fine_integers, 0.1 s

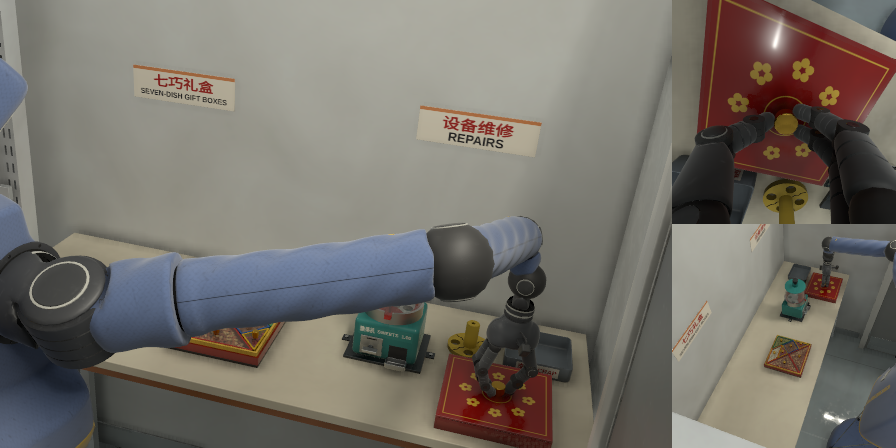R 761 -776 61, -2 4 -100, -43 90 4, 21, tips 0 -22 176, 15 20 178, -15 23 178. Base. Camera -620 -935 1012, 84 36 -41, 42 -90 8
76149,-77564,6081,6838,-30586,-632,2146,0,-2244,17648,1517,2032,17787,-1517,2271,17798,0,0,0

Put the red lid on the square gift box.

76139,-77548,6457,6837,-30587,-629,684,0,-1516,17413,1517,1510,17599,-1517,1620,17629,0,-5,1
